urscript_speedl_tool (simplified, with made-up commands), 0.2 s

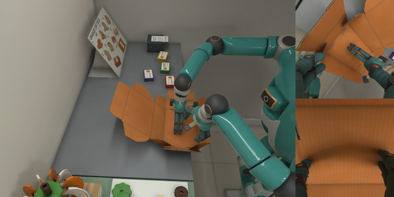R 148 904 834, -1 100 0, -6 0 -100, 126, tips 0 -75 146, 12 75 146, -12 74 147. L 176 743 649, -16 90 41, -51 -43 75, 75, tips 0 46 146, 12 -46 146, -12 -45 147. Base. Camera 920, 0 67 74, 100 0 0

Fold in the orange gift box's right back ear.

right: speedl(in_tool([0.000, 0.000, 0.000, 0.00, 0.00, 0.00]), a=5)
right: rq_move(18)
right: set_thumb([0.000, 0.000, 0.000])
right: set_index([0.000, 0.000, 0.000])
right: set_middle([0.000, 0.000, 0.000])
left: speedl(in_tool([-0.056, 0.088, 0.087, 0.58, 0.21, -1.31]), a=5)
left: rq_move(104)
left: set_thumb([0.000, 0.000, 0.000])
left: set_index([0.000, 0.000, 0.000])
left: set_middle([0.000, 0.000, 0.000])
set_base([0.000, 0.000, 0.00])
